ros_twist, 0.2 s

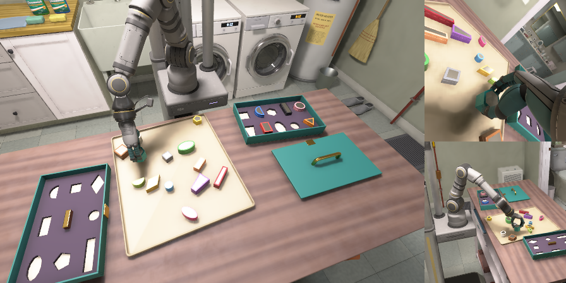R 431 -235 921, 0 0 -100, 99 -14 0, 34, tips 13 15 105, 20 61 105, 5 62 105. Base. Camera 905 -142 1478, -61 21 -76, 31 95 2

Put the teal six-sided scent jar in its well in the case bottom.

twist: {linear: {x: 0.038, y: 0.232, z: 0.057}, angular: {x: -0.01, y: 0.00, z: -0.20}}
gripper: {position: 0.020}
thumb: {thumb_x: 0.000, thumb_y: 0.000, thumb_z: 0.000}
index: {index_x: 0.000, index_y: 0.000, index_z: 0.000}
middle: {middle_x: 0.000, middle_y: 0.000, middle_z: 0.000}
cmd_vel: {linear: {x: 0.000, y: 0.000}, angular: {z: 0.00}}
